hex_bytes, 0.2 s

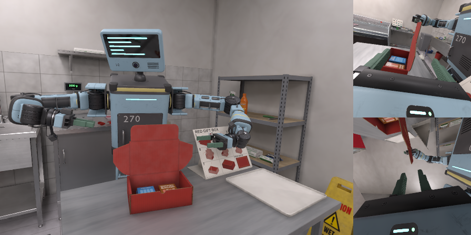R -344 167 808, 94 20 27, -28 4 96, 31. L 139 260 927, -96 0 -30, -30 -1 96, 110. Base. Camera 480, 0 16 99, 100 -3 0

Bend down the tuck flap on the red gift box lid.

800800800800800800B8A7E28C27D475380583A000800800800
